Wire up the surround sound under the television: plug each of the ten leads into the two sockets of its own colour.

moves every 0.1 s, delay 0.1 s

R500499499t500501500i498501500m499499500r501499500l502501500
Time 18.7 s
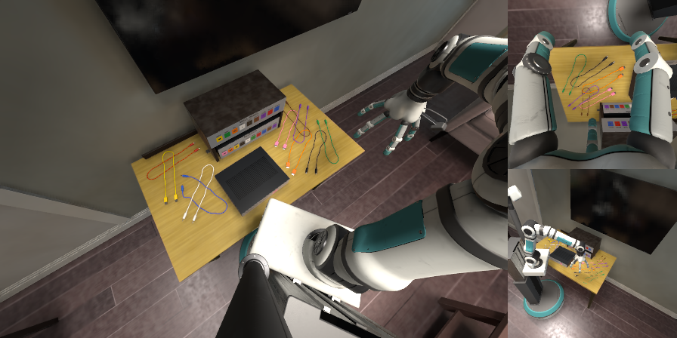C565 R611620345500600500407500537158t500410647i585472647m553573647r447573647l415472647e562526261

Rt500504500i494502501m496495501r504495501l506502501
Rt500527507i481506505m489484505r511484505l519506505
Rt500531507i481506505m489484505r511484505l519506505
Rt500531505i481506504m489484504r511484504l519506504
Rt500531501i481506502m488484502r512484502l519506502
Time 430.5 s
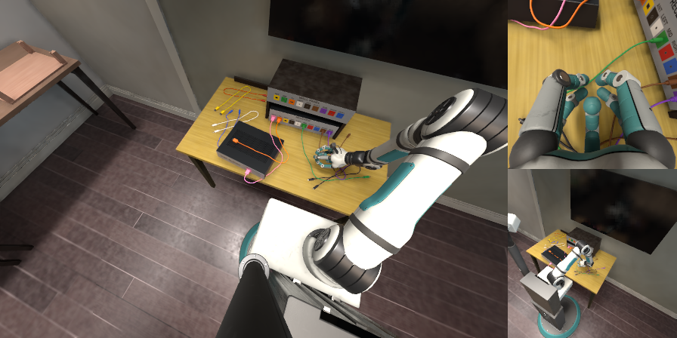C565 R587697357436568535576552539024t500478647i521493646m509513646r512483593l485495646e600563301

R514501471495468499500
R512502473495468499500
R512505475495468500500
R510511479495471500500
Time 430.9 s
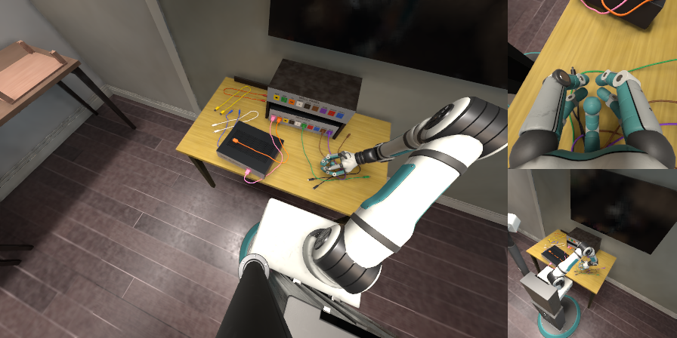C565 R592698343429570497551555566024t500478647i521493646m509513646r512483593l485495646e603569304

R507521485496479500500
R504523492498488500500
R502513497499495500500
R500503499
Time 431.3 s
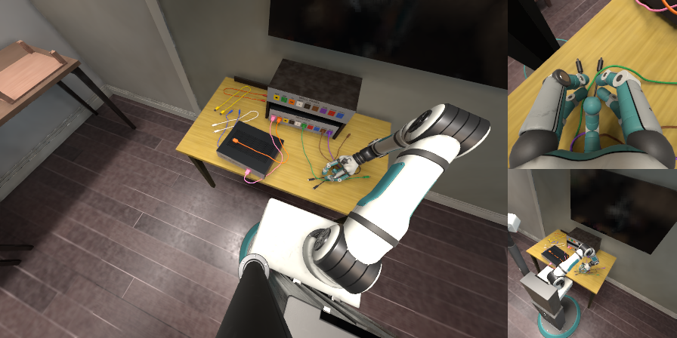C565 R596706336432569475532558575024t500478647i521493646m509513646r512483593l485495646e604578309

hold
hold
hold
hold
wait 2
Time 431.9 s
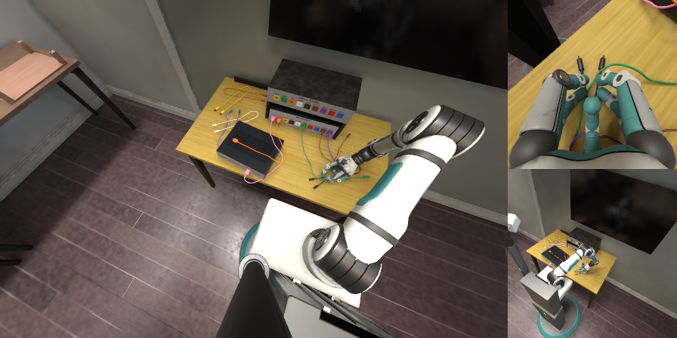C565 R596707337432569475532558575024t500478647i521493646m509513646r512483593l485495646e604578309

hold
hold
R499499500
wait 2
R500500499
R500500498
R494504493500495499500
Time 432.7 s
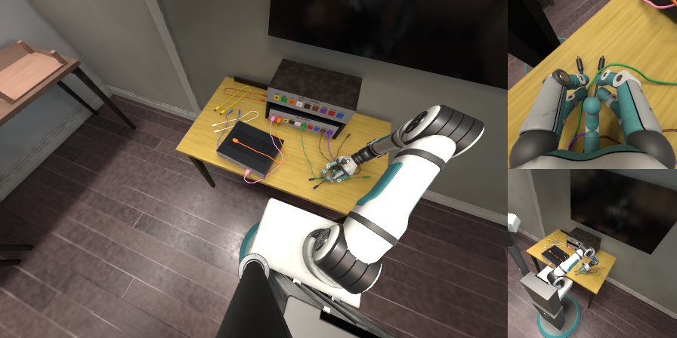C565 R595707337432569475532558575024t500478647i521493646m509513646r512483593l485495646e604578309

R487509486500489499500
R482512482500486500500
R482512481500486500500
R488510487500490500500
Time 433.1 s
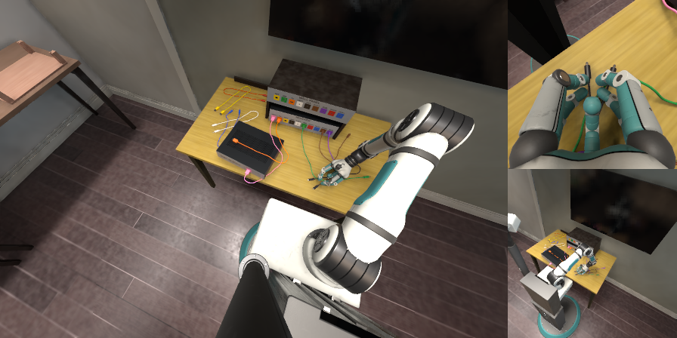C565 R589712330439570463518558579024t500478647i521493646m509513646r512483593l485495646e600579313

R496508494
R500507499
R501504499
R500502499m500501501l499501501
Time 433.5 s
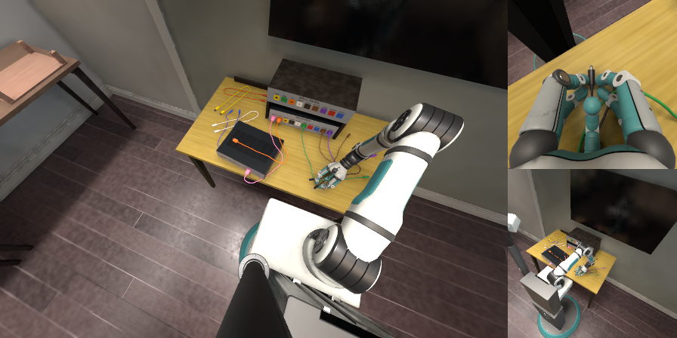C565 R588715328440569460515558580023t500478647i521493646m510511646r512483593l486494646e599581314

Rm499503501l498502501
Rm498506502l496504502
Rm497508502l494505503
Rm496510503l492506503
Rm495511503l491507503
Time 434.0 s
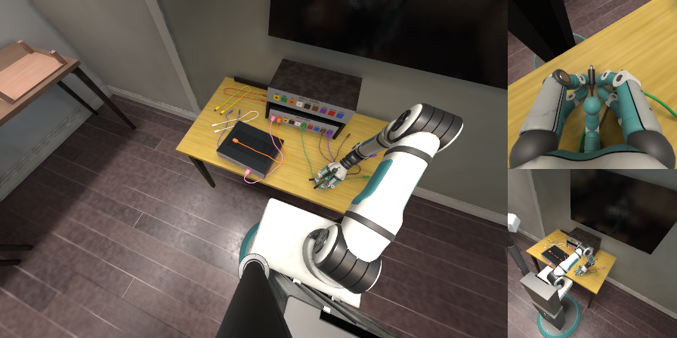C565 R588714329440569460515559580023t500478647i521493646m510512646r512483593l486495646e600581314

hold
hold
Rm500501500l499500500
Rm501502500l498500500
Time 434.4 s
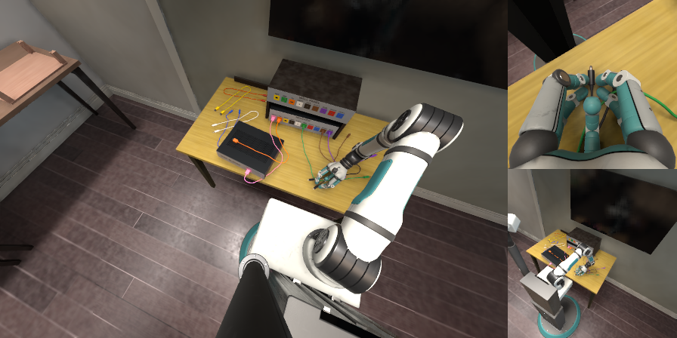C565 R588714329440569460515559580023t500478647i521493646m509512647r512483593l485495647e600581314

R497503497
R493501495m500505500l496501500
R491501493m500507502l494503501
R491501493m500509503l492503503
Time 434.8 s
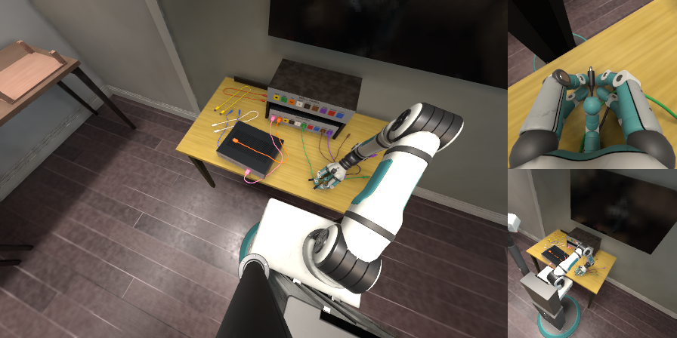C565 R586715327440569460515558580023t500478647i521493646m509511645r512483593l486495645e599580314

R494501495
hold
Rm501501502l499499502
Rm502501503l498498503
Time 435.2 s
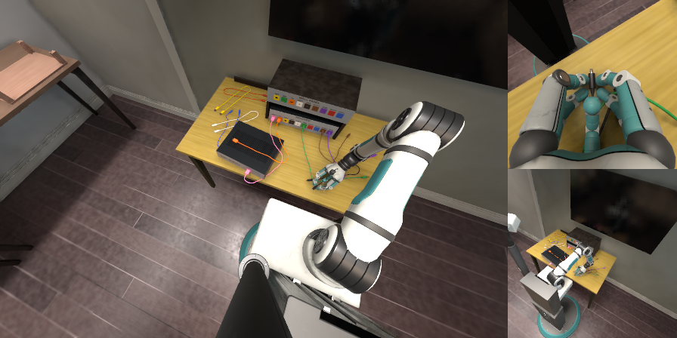C565 R585714327440569460515558580023t500478647i521493646m509512645r512483593l486496645e598579314

Rm501500503l499498503
Rm501502503l497499503
Rm501506504l494501504
Rm501509503l491503503
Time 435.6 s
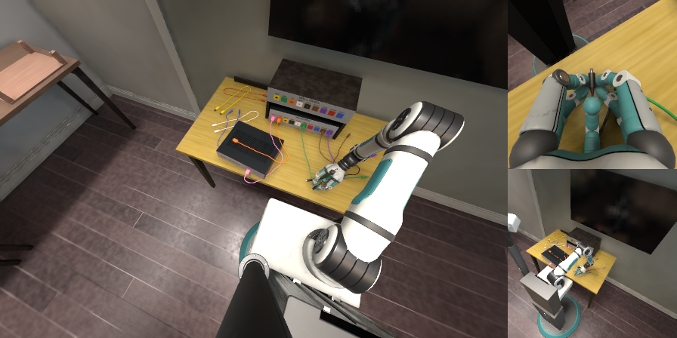C565 R585715326440569460515558580022t500478647i521493646m510509647r512483593l488493647e598579314

hold
hold
hold
hold
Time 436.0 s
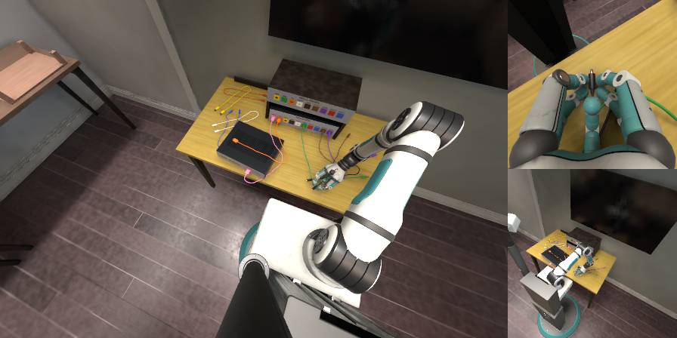C565 R585715326440569460515559580022t500478647i521493646m509511646r512483593l487494646e598579314

hold
Rm491489493l513506493
Rm489487490l515507490
Rl514506491
Rm493493493l510504493
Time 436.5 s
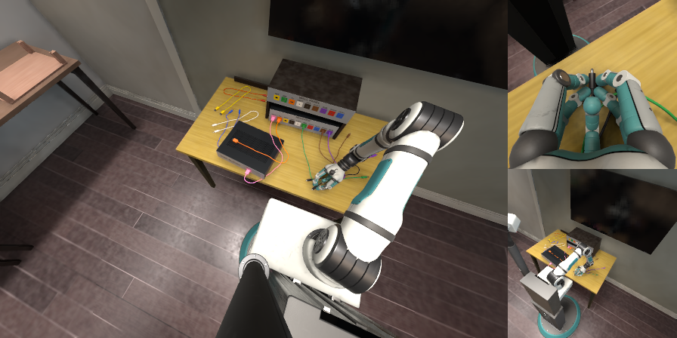C565 R585715326440569460515558580018t500478647i521493646m506505644r512483593l493496644e598580314

Rl509505494
hold
R500499499
hold
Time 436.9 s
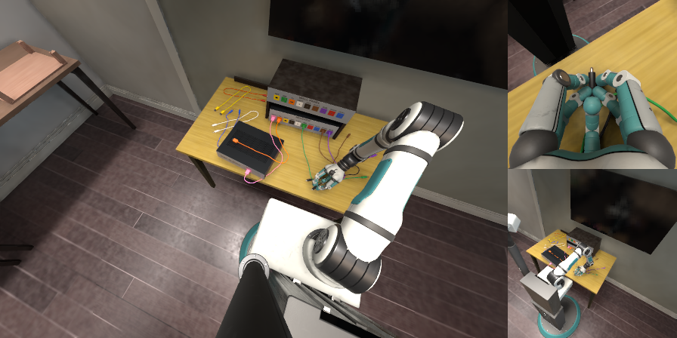C565 R585715326440569460515558580018t500478647i521493646m506505643r512483593l493496644e598580314

Rm492495495
hold
hold
Rm489489489l514507489
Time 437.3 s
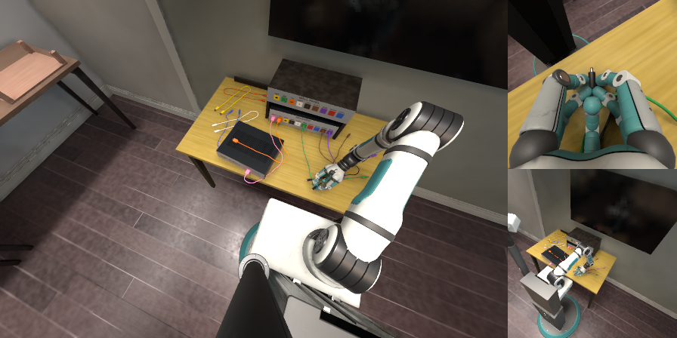C565 R585715326440569460515558580018t500478647i521493646m505505643r512483593l494497643e598580314

Rm489489489l514508489
Rm488490489
hold
hold
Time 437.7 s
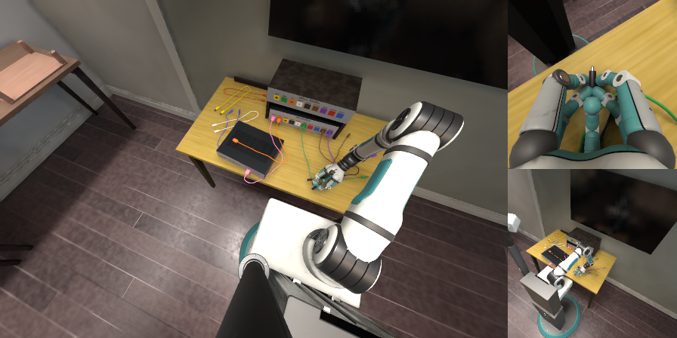C565 R585715326440569460515558580017t500478647i521493646m505504642r512483593l495497643e598580314

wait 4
Rm505507501l492498501
hold
Rm505506501l492497501
Rm506508502l490497502
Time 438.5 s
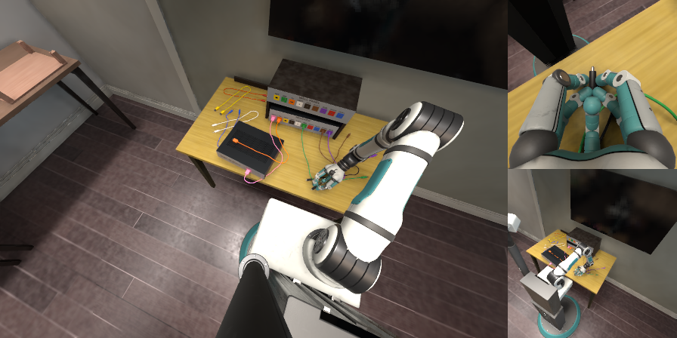C565 R585715326440569460515558580021t500478647i521493646m508508642r512483593l490495643e598580314

Rm502505503l494499503
Rm500503503l497500503
Rm498500502l500502502
Rm496500502l501504502
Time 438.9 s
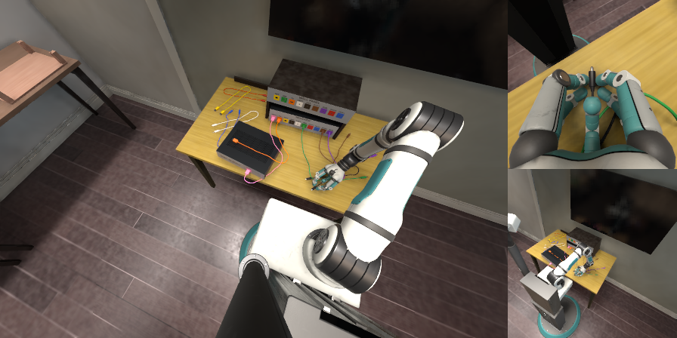C565 R585715326440569460515558580023t500478647i521493646m510512645r512483593l486494645e598580314

Rm495501502l501505502
Rm496503502l499505502
Rm497506502l495505503
Rm499509502l491504502
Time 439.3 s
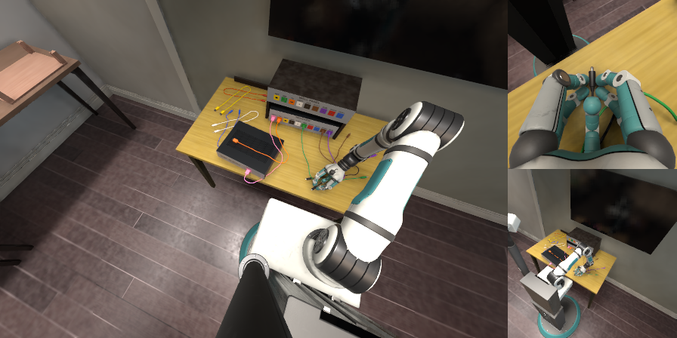C565 R585715326440569460515558580022t500478647i521493646m508510646r512483593l488495646e598579314

R499501498
R495502497501499499500
R493502495501497499500
R493502495
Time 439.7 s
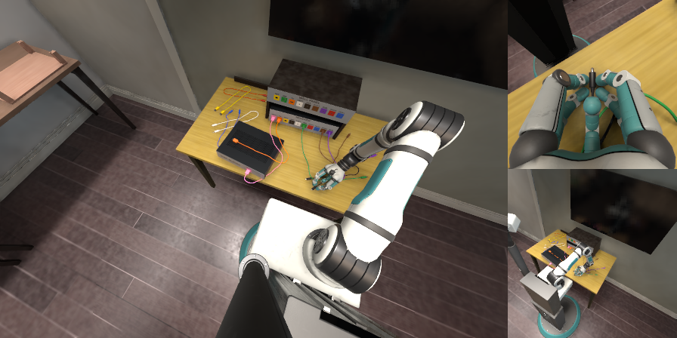C565 R584714326441570460514558580022t500478647i521493646m507512645r512483593l486496646e597578314

hold
hold
R498503497
Rm496491497l509501498
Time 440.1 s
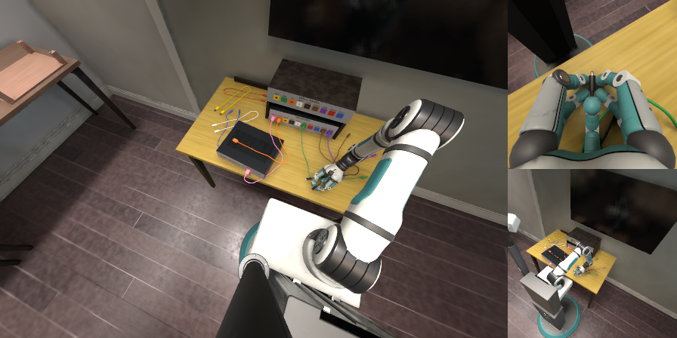C565 R583714325441570459513558581022t500478647i521493646m507512645r512483593l486497645e597578314

Rm492486490l516503490
hold
Rl511504492
Rm493494494l508506494
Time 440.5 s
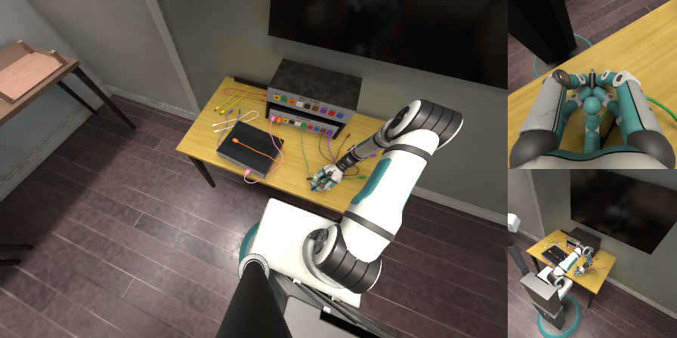C565 R583715325441570459513558580018t500478647i521493646m506505642r512483593l493495643e597579314

Rm492494494
hold
hold
hold
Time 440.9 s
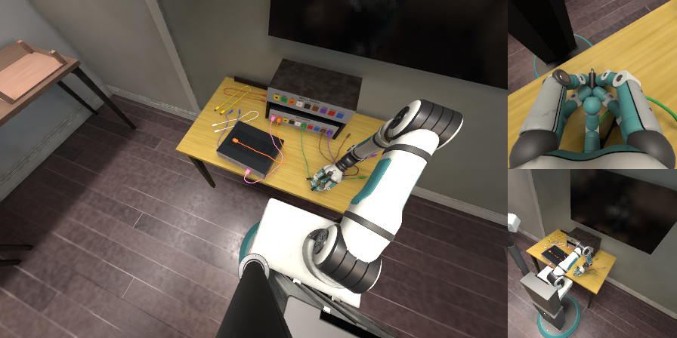C565 R583715325441570459513558580018t500478647i521493646m506505642r512483593l493495643e597579314

hold
Rm489489489l514507489
hold
hold
Rl513508489
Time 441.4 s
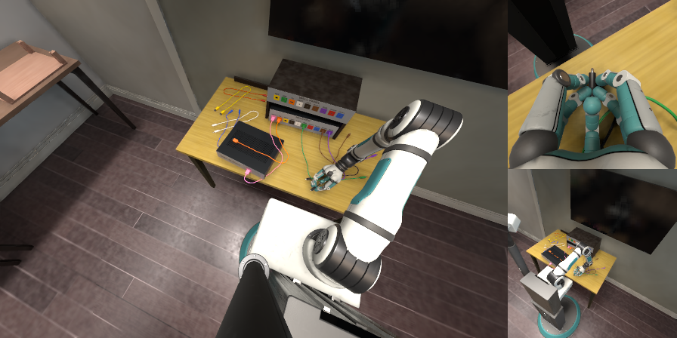C565 R583715325441570459513558580018t500478647i521493646m506505642r512483593l493495642e597579314

hold
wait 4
Rm505506500l492498500
hold
Rm505506500
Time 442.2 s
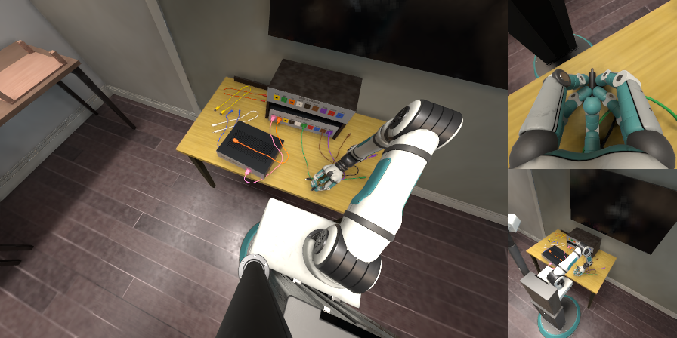C565 R583715325441570459513558580019t500478647i521493646m507506641r512483593l491495641e597579314

Rm505509503l491497503
Rm501505504l496500504
Rm498501503l500502503
Rm496498501l504504501
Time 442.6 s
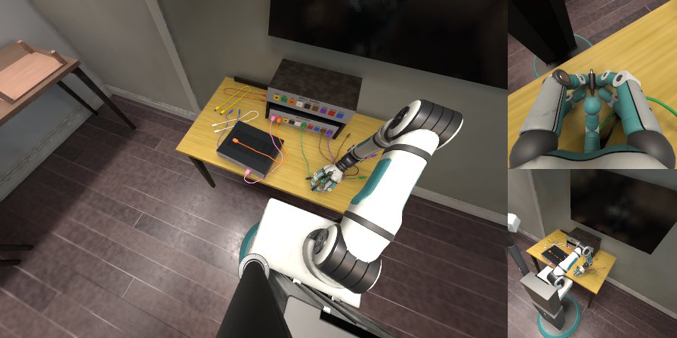C565 R583715325441570459513558580025t500478647i521493646m512513644r512483593l484492644e597578314

Rm493496500l505506500
Rm492497500l504508500
Rm493499501l501507501
Rm497504503l495505503
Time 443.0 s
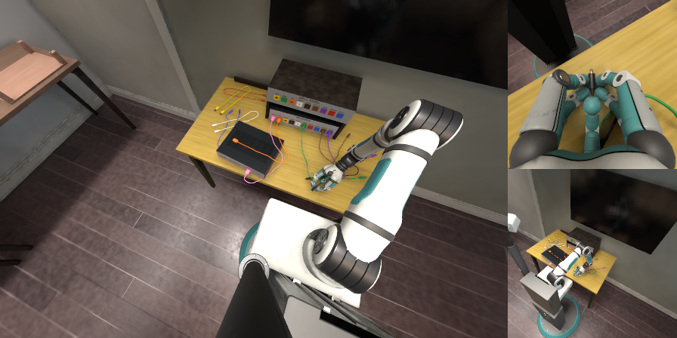C565 R583715325441570459513558580020t500478647i521493646m506508645r512483593l490496645e597578314

Rm502510504l490503504
R500500499
R500493499
R500486499
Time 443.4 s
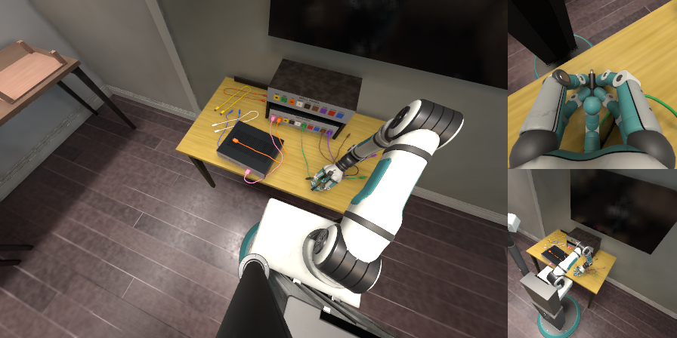C565 R583714325441570459513558580021t500478647i521493646m506511646r512483593l488498646e597577314

R500483499m503499499l499495499
R500485499l503495498
R500489499
hold
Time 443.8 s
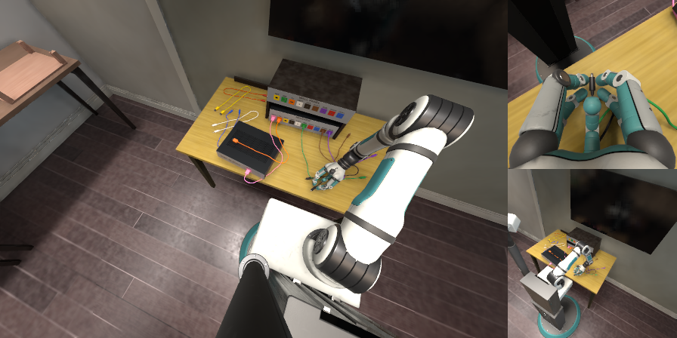C565 R583708325441570459513558581024t500478647i521493646m509513647r512483593l484495647e595572312

hold
R500497499
R500495499
hold
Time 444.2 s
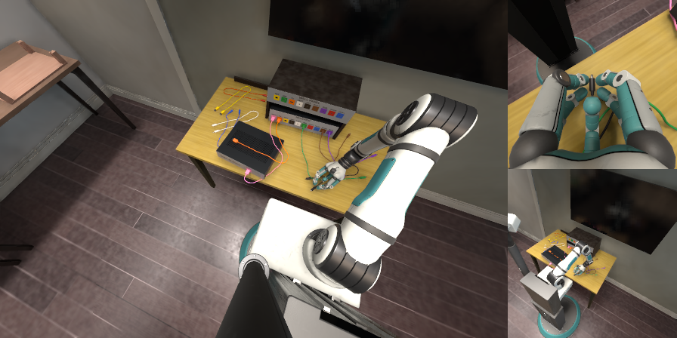C565 R583707325441570459513558580024t500478647i521493646m510513646r512483593l485495646e595571312

hold
hold
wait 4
R497511497500499500500
R493522495500498501500
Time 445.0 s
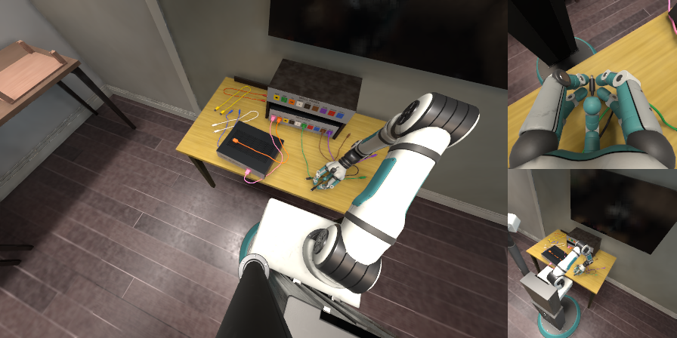C565 R583707325441570459513558581024t500478647i521493646m510513646r512483593l485495646e595573312

R495520496500498501500
R499512498
R500506499
R500503499
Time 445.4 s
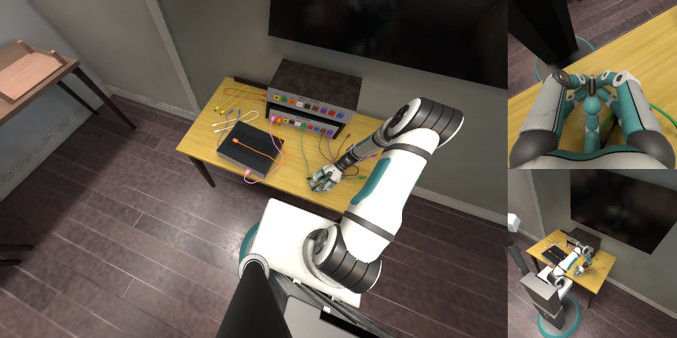C565 R581714324442569458511558581023t500478647i521493646m510512646r512483593l485494646e596578315

R500502499m499502501l499502501
Rm498504502l498504502
R499501498m497506503l496506502
Rm496508503l494508502
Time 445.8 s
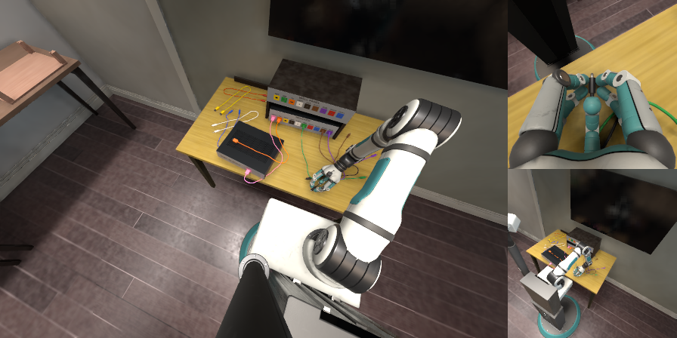C565 R581715324442569458511558581023t500478647i521493646m510511646r512483593l487493647e596578315

Rm496510503l492509502
Rm496511502l491510501
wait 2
Rm495492498l509503499
Rm490486490l516505491
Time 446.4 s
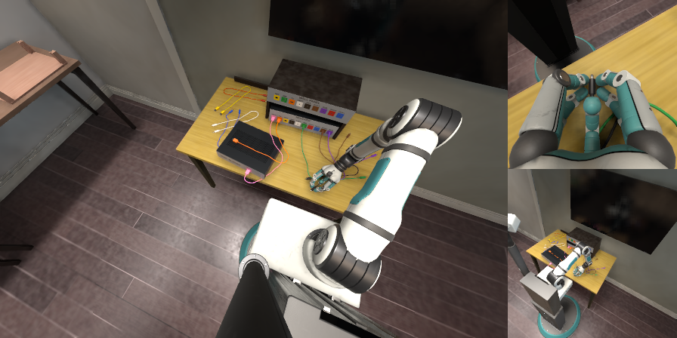C565 R581714324441569458511558581023t500478647i521493646m509513646r512483593l485495646e596578315

Rm490487490l515505491
Rm491492493l508506493
Rm491495494l507508494
Rm491495495
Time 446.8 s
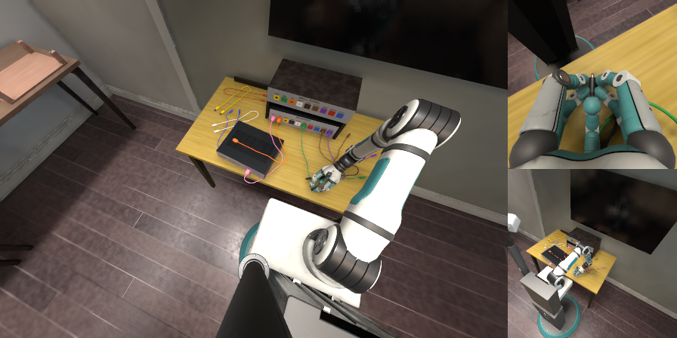C565 R581715324442569458511558581020t500478647i521493646m508507644r512483593l490494645e596578315

Rm492495495
hold
hold
Rm489488490l515507490
hold
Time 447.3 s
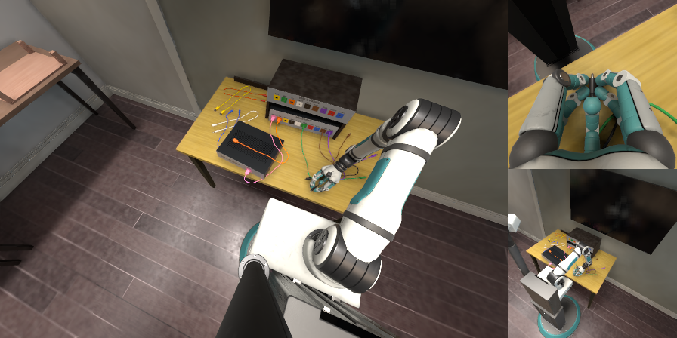C565 R581715324442569458511558581020t500478647i521493646m508508645r512483593l490495645e596578315

hold
Rm488490490l514508490
Rl513509490
hold
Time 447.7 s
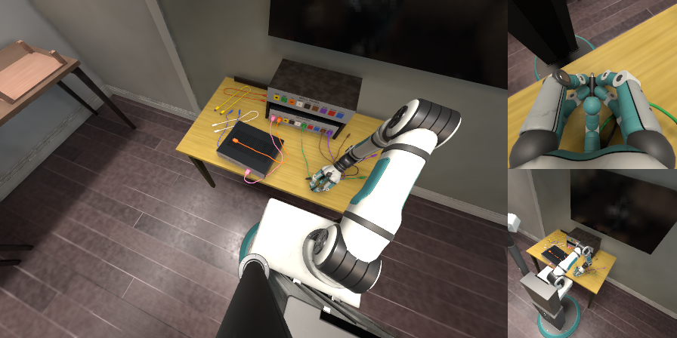C565 R581715324442569458511558581020t500478647i521493646m508506644r512483593l491494645e596578315

hold
hold
hold
R500483499
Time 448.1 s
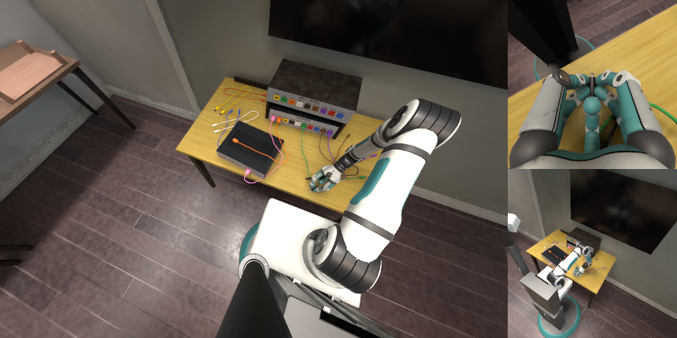C565 R581715324442569458511558581020t500478647i521493646m508506644r512483593l490494645e596578315

R497468499500503500500
R485465496501512501500
R472470492501522502500
R464478490501528501500
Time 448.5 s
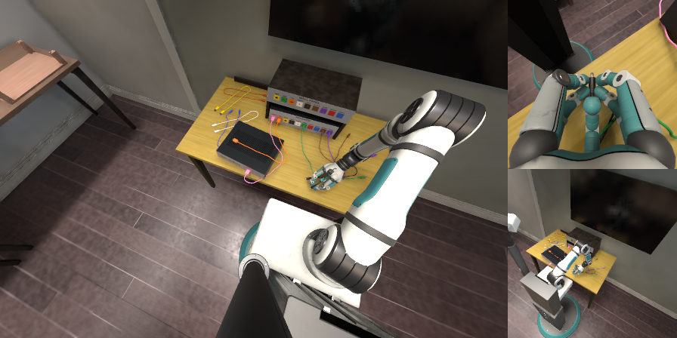C565 R574702322435569469524557578020t500478647i521493646m508506644r512483593l490494645e594565308

R458485491501530501500
R455488493501531501500
R456488496500532500500
R464487505500531499500
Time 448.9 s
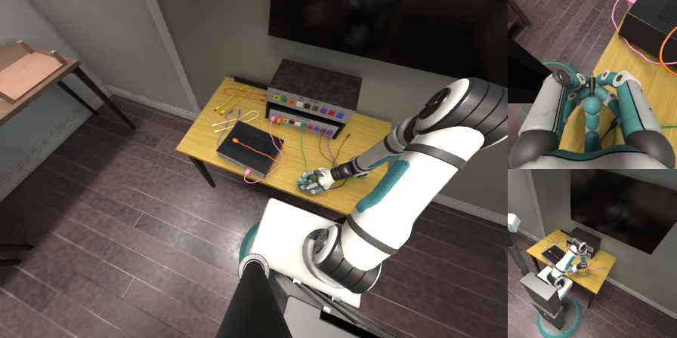C565 R555696321428569502557557559020t500478647i521493646m508506644r512483593l490494645e588553301

R475485517501531498500
R488482529503529497500
R498480538505527497500
R504480542506524497500
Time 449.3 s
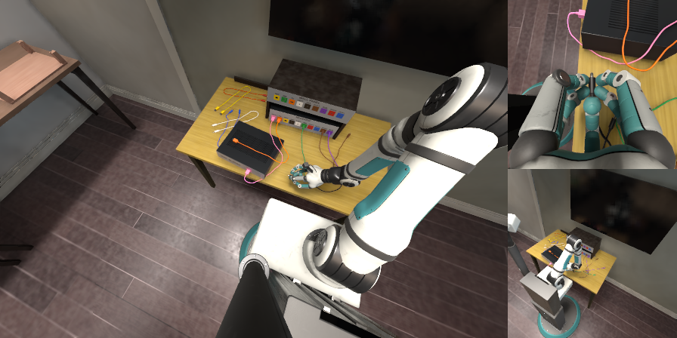C565 R549689334439572534579552531020t500478647i521493646m508506644r512483593l490494645e579544295

R507481543506522497500
R508482543506521498500
R508483544506521499500
R508486546505522499500
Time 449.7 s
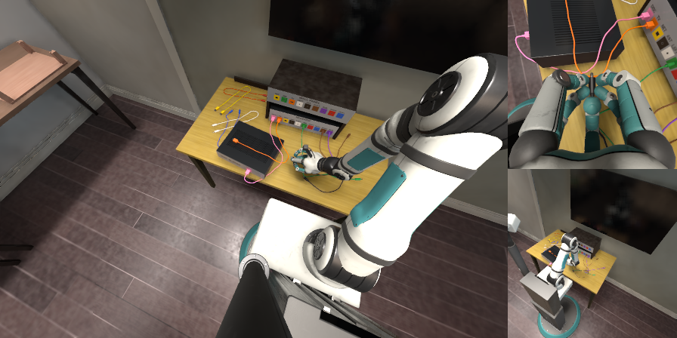C565 R553681354456570557587548508020t500478647i521493646m508506644r512483593l490494645e571540292

R506491546504523500500
R503497547503524500500
R501503546501524500500
R499508544500525501500
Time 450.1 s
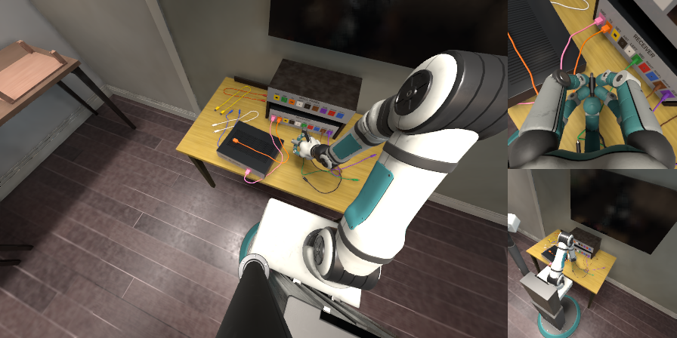C565 R555680374479568570585548479020t500478647i521493646m508506644r512483593l490494645e563541297

R497511541500525502500
R497514540500524502500
R497516540500524503500
R496518541500525504500
